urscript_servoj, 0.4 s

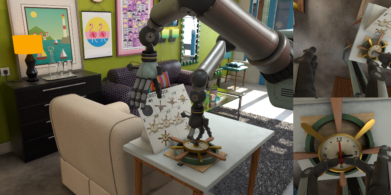R joints 95 -7 -122 92 -60 5 -78, 426 59 75, -1 -5 -100, -6 -100 5, 9, tips 0 -17 129, 23 96 135, 0 10 131, -23 90 138. L joints 146 52 -142 111 -76 28 -127, 478 365 351, 0 0 -100, 9 -100 0, 126, tips 0 76 145, 23 -74 147, 0 -74 147, -23 -74 147. Torso joints 806. Base. Camera -109 1091 640, 61 -74 -29, -77 -64 1
servoj([1.6621, -0.1195, -2.1261, 1.6018, -1.0497, 0.0917, -1.3672]) # right
rq_move(236) # right
set_thumb([0.000, -0.017, 0.129]) # right
set_index([0.023, 0.096, 0.135]) # right
set_middle([0.000, 0.010, 0.131]) # right
set_ring([-0.023, 0.090, 0.138]) # right
servoj([2.5537, 0.9004, -2.4743, 1.9301, -1.3311, 0.4882, -2.2247]) # left
rq_move(0) # left
set_thumb([0.000, 0.076, 0.145]) # left
set_index([0.023, -0.074, 0.147]) # left
set_middle([0.000, -0.074, 0.147]) # left
set_ring([-0.023, -0.074, 0.147]) # left
set_torso([0.806])
set_base([0.000, 0.000, 0.0000])

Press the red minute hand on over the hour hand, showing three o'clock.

servoj([1.6537, -0.1220, -2.1320, 1.5954, -1.0451, 0.0865, -1.3702]) # right
rq_move(255) # right
set_thumb([0.000, -0.014, 0.128]) # right
set_middle([0.000, 0.007, 0.129]) # right
set_base([0.000, 0.000, -0.0001])
